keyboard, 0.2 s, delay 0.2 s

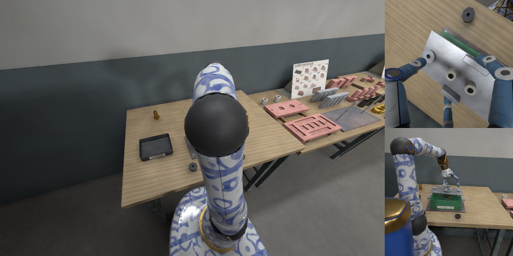R 151 427 486, 29 95 10, -91 31 -28, 109, tips 0 -57 147, 57 30 146, -58 30 146. Base. Head -18 46. Camera 604, 0 72 70, 100 0 0

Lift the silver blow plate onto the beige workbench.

> d47 r3 w16 x15 index -1 0 0 middle 1 0 -1
